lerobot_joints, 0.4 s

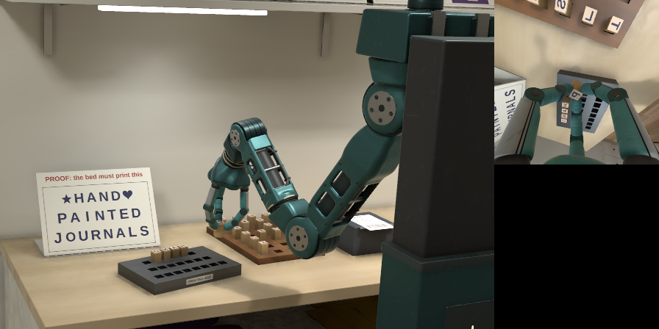R joints -20 26 114 -14 -97 -156, 523 149 98, 9 12 -99, -99 14 -7, 17, tips 0 -17 152, 15 9 152, -15 8 152. Torso joints 623. Base. Camera -1148 892 649, 88 -42 -22, -42 -90 5
{"j1.pos": -20.5, "j2.pos": 25.9, "j3.pos": 113.6, "j4.pos": -14.4, "j5.pos": -96.6, "j6.pos": -156.0, "grip.pos": 12, "thumb_x.pos": 0.0, "thumb_y.pos": -16.9, "thumb_z.pos": 151.8, "index_x.pos": 15.0, "index_y.pos": 8.7, "index_z.pos": 151.8, "middle_x.pos": -14.6, "middle_y.pos": 8.4, "middle_z.pos": 151.8, "t1.pos": 622.6, "forward.pos": 0.0, "left.pos": 0.0, "turn_left.pos": 0.0}

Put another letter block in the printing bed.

{"j1.pos": -23.2, "j2.pos": 21.0, "j3.pos": 119.7, "j4.pos": -1.5, "j5.pos": -92.5, "j6.pos": -168.8, "grip.pos": 2, "thumb_x.pos": 0.0, "thumb_y.pos": -11.9, "thumb_z.pos": 149.8, "index_x.pos": 8.1, "index_y.pos": 4.7, "index_z.pos": 148.7, "middle_x.pos": -6.7, "middle_y.pos": 4.1, "middle_z.pos": 147.9, "t1.pos": 622.6, "forward.pos": 0.0, "left.pos": 0.0, "turn_left.pos": 0.0}
